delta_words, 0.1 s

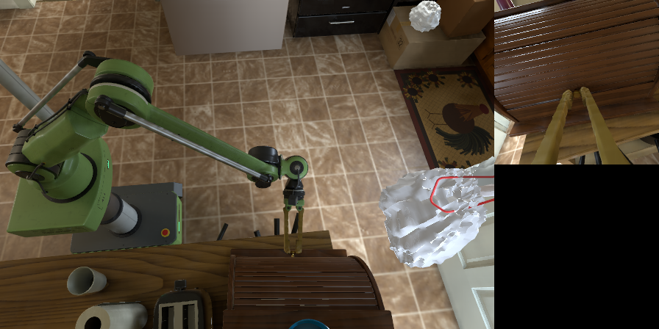R 154 936 140, -1 42 -91, -100 -1 1, 16. Camera 1035, 1 91 42, 100 -1 0

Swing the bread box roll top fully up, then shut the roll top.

R down 1 near 2 tipaway 0 open 9
